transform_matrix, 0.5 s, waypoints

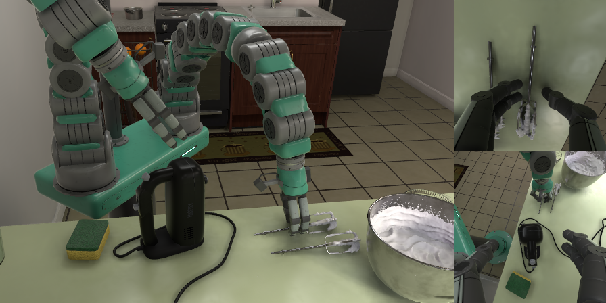R 460 -356 285, 29 46 -84, 85 -53 0, 104, tips 0 -61 146, 12 60 147, -12 60 147. L 667 -166 21, 16 1 -99, -67 74 -10, 30, tips 0 27 146, 12 -20 147, -12 -20 147. Camera 925 -913 612, -45 76 -47, 85 52 3
right matrix: 0.447 0.845 0.293 0.460 0.709 -0.534 0.460 -0.356 0.545 0.002 -0.838 0.285; gripper: 0.104; thumb: 0.000 -0.061 0.146; index: 0.012 0.060 0.147; middle: -0.012 0.060 0.147
left matrix: -0.727 -0.669 0.156 0.667 -0.676 0.737 0.008 -0.166 -0.120 -0.099 -0.988 0.021; gripper: 0.030; thumb: 0.000 0.027 0.146; index: 0.012 -0.020 0.147; middle: -0.012 -0.020 0.147

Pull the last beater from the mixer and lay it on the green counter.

right matrix: 0.447 0.845 0.293 0.460 0.709 -0.534 0.459 -0.356 0.545 0.003 -0.838 0.285; gripper: 0.105; thumb: 0.000 -0.062 0.145; index: 0.012 0.059 0.147; middle: -0.012 0.060 0.146
left matrix: -0.710 -0.649 0.274 0.652 -0.686 0.725 -0.060 -0.157 -0.159 -0.230 -0.960 0.104; gripper: 0.025; thumb: 0.000 0.022 0.146
